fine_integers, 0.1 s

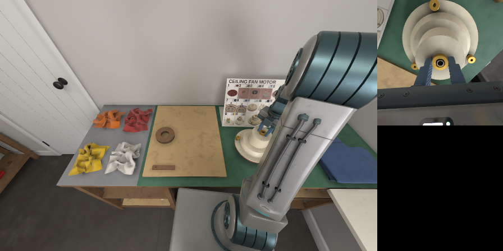R 451 -165 173, 0 0 -100, -73 -68 0, 29. Base. Camera 0 158 716, 64 7 -77, 10 -99 0
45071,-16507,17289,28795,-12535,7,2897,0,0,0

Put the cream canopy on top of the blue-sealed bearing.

44976,-16515,17082,28795,-12529,11,0,1,-4,-1
